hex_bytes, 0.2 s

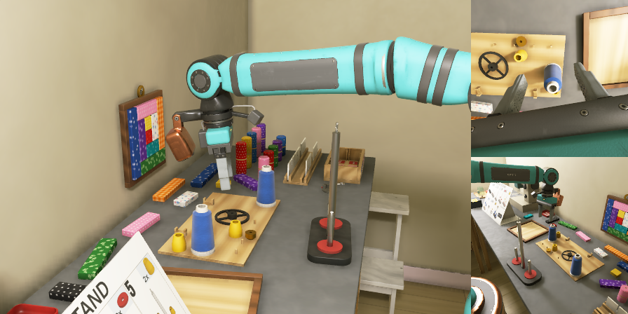R -22 379 1022, 13 99 -1, -5 0 -100, 72. Base. Camera 572, 0 31 95, 100 0 0

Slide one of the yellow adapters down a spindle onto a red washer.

57E7C98A97FD80282958C800800800
